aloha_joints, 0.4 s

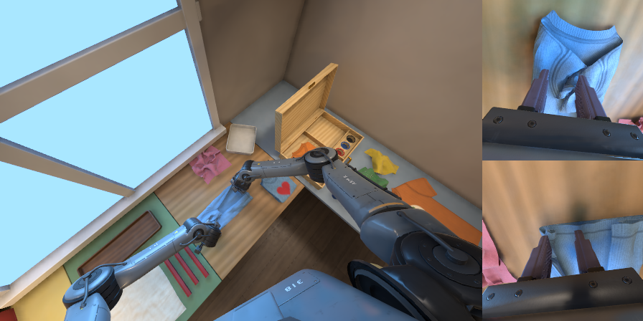R joints 49 22 -99 72 -41 -32 17, 434 -101 29, 18 7 -98, -92 -33 -19, 36. L joints 39 28 -99 94 -48 -58 69, 289 111 43, 21 8 -97, 92 33 22, 41. Torso joints 622. Base. Head -25 67. Camera 213 -24 951, 36 -16 -92, -42 -91 0
[0.677, 0.489, -1.727, 1.648, -0.834, -1.019, 1.207, 0.43, 0.850, 0.389, -1.723, 1.257, -0.715, -0.555, 0.305, 0.38, 0.622, 0.000, 0.000, 0.000, -0.429, 1.162]

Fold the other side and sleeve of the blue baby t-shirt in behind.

[0.672, 0.494, -1.694, 1.640, -0.879, -0.967, 1.213, 0.43, 0.856, 0.360, -1.703, 1.214, -0.798, -0.531, 0.327, 0.38, 0.622, 0.000, 0.000, 0.000, -0.429, 1.162]
